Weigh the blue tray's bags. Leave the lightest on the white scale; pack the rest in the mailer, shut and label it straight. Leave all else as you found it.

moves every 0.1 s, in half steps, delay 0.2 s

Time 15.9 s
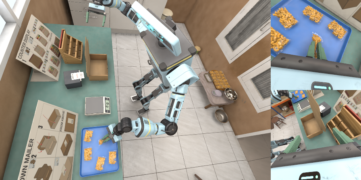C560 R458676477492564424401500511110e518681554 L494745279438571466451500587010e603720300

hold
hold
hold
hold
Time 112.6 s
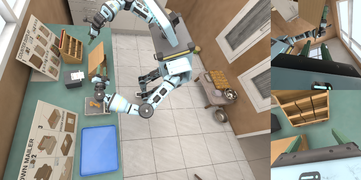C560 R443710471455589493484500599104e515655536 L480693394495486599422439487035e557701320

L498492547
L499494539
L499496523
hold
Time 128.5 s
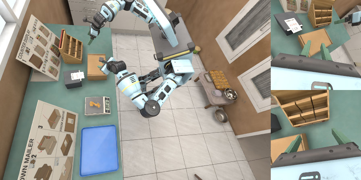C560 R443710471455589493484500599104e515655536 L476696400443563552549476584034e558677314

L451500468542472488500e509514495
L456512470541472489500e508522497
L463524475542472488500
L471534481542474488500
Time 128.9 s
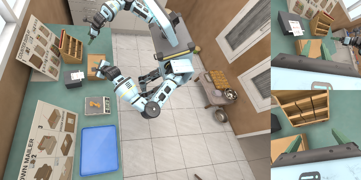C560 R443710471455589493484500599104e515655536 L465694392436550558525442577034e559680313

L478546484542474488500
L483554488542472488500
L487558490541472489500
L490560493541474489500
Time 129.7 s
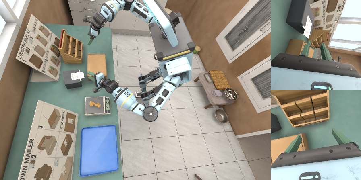C560 R443710471455589493484500599104e515655536 L456715387419527553487405528034e565701315

L493542491530480491500
L496524494517488496500
hold
L500500500500500500500
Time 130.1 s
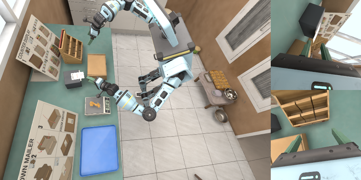C560 R443710471455589493484500599104e515655536 L455725385414521546478403503034e569719322

L500500500
hold
L497500501
L488506508
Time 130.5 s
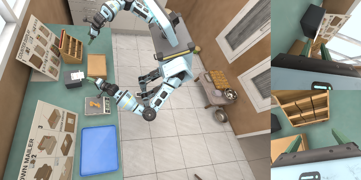C560 R443710471455589493484500599104e515655536 L454726385413521545477403501034e570721323

L479512515
L472514519
L470512520
L469508517
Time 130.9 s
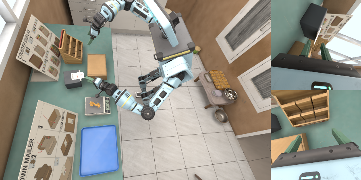C560 R443710471455589493484500599104e515655536 L451727387413521545477403501034e567721325

L470504515
L471502516
L477500512e476488511
L486500507e485490505
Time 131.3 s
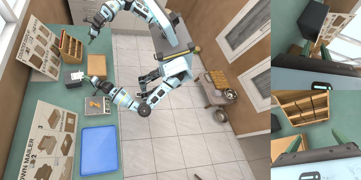C560 R443710471455589493484500599104e515655536 L445729390413521545477403501034e561722330

Le495496502
hold
L501500498500500500495
hold
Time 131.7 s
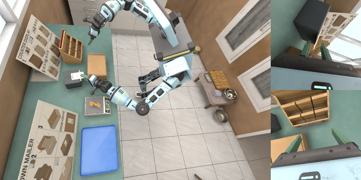C560 R443710471455589493484500599104e515655536 L442729392413521545477403501034e558720332

L500500500500500500495
L500500500500500500495
L502500501500500500495
L500500500500500500495
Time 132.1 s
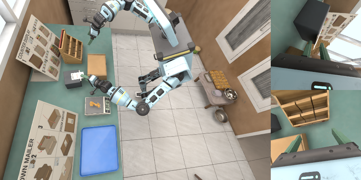C560 R443710471455589493484500599104e515655536 L442729392413521545477403501024e558720332

L500500500500500500495
L500500500500500500495
L500500500500500500495
L500500500500500500496
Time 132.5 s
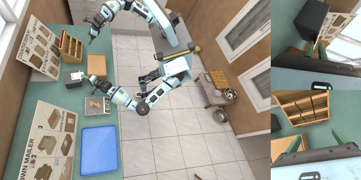C560 R443710471455589493484500599104e515655536 L442729392413521545477403501014e558720332

L500500500500500500497
L500500500500500500497
hold
L500500500500500500497
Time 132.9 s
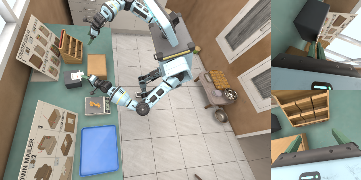C560 R443710471455589493484500599104e515655536 L442729392413521545477403501008e558720332

hold
hold
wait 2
L509498504
L519492506
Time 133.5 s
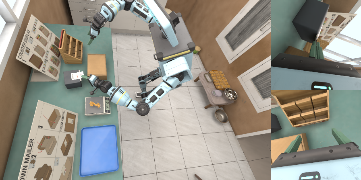C560 R443710471455589493484500599104e515655536 L442728392413520545478402501000e558720332

L528484510
L525478506
L521476507
L517468505
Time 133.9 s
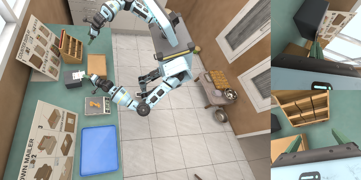C560 R443710471455589493484500599104e515655536 L445726393413521545477403501000e560722331

L515452506
L511434505e490476487
L508422506e485466485
L507420505
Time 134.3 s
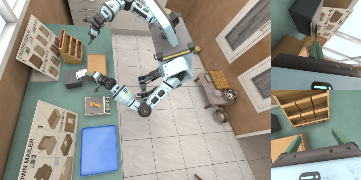C560 R443710471455589493484500599104e515655536 L449719394413521545477403501000e562722330

L506436502
L504454502
L502476501
hold
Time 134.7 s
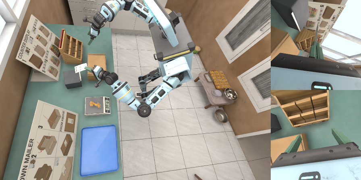C560 R443710471455589493484500599104e515655536 L451703395413521545477403501000e558716328

hold
hold
R504482486498486504460 L513506516500504500500
R508462471495472507460 L527512533501506503500
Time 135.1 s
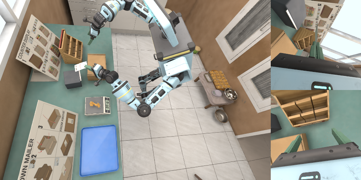C560 R443710471455589493484500599104e515655536 L451700395413521545477403501000e558715328

R513454453492460509460 L543518553500508504500e511526509
R520460439491452511460 L555524569498512504500e512530512
R523474430490450513460 L560528578498514506500e514536519
R526490424490450513460 L560530578499514506500e516542524
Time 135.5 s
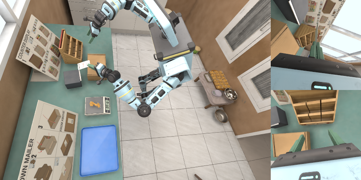C560 R444705467454587484471502596081e516654538 L455702400414520547478402502000e559718329

R524510428490450513460 L555536569500512504500e520542526
R522528433488450512469 L545542558498510504500
R518548447488450512500 L526546535
R515560459491450511500 L510542513e526536522
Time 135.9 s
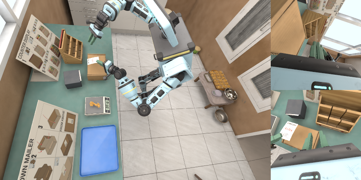C560 R450701449457580458433503575017e515658538 L470709418419517556483402505000e563727334

R511558470493458510500 L502526501e518524514
R509546478494468508500 Le505508504
R507526488496482505500
hold
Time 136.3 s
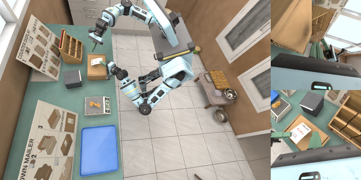C560 R454712440468573439412501547000e513669538 L473717423420516558484401506000e567734338

hold
hold
L499508502502500490500
R501502498 L499514502505500478500
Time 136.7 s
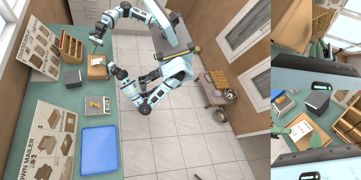C560 R455715438472571435408499539000e513673538 L473717423420516558484401506000e567734338

R502504486 L500518504505500472500
R505508467 L500520504504500471500
R509512447 L501522503503500477500
R510516435 L502524501503500482500
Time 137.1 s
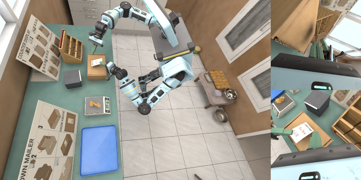C560 R455716437472571435408500540000e513673537 L473720423423525559471404503000e565733338

R509524443 L500524500502500486500e495492496
R506530461 L500520500500500489500
R503534482 L499512502501500494500
R501530494e499508493
